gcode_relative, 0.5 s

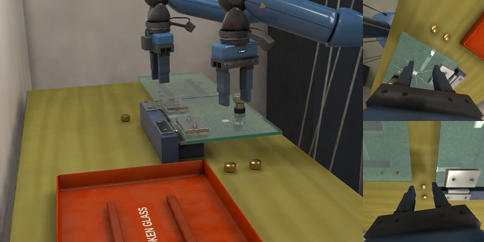R 468 -208 116, 0 0 -100, -19 98 0, 43. L 363 126 131, 0 1 -100, 94 33 0, 49. Base. Camera 739 1279 454, -20 -93 -30, -97 22 -3

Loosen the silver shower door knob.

T1 G91 G1 X-51.6 Y-0.3 Z-0.2 A-0.2 B0.1 C3.6 S43.0
T2 G91 G1 X-25.7 Y-60.2 Z0.3 A0.0 B0.0 C-20.4 S48.9
